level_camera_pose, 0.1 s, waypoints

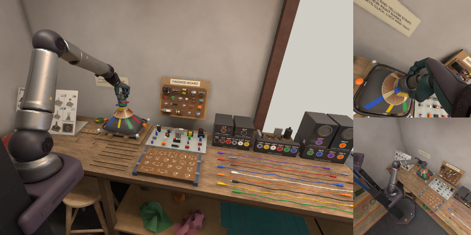R -336 460 1115, 0 100 1, 43 -1 91, 38, tips 1 16 123, 25 67 124, 8 71 122, -10 43 56, -22 42 51. Base. Camera 708, 1 46 89, 100 -3 0
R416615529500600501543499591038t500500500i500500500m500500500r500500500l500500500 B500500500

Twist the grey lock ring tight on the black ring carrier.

R416621527499600496540504592023t517544486i497485496m498483496l501500500 B500499500
